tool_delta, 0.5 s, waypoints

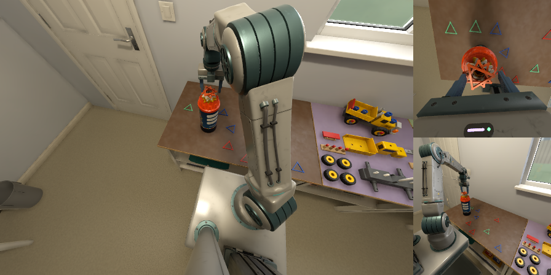R 21 474 531, 1 100 0, 100 -1 -7, 73. Base. Camera 1538, 0 87 49, 100 0 0

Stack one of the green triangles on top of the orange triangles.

R530498478501505490500 B500500500
